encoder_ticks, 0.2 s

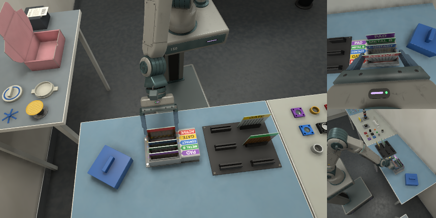R joints 26 31 -2 117 126 19 38, 609 -230 119, 70 -9 -71, -12 -99 0, 101. Torso joints 551. Camera 889 -252 777, -48 7 -88, 23 97 -5
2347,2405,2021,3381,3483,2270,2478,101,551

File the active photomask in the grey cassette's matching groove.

2320,2433,1989,3385,3533,2301,2436,88,551
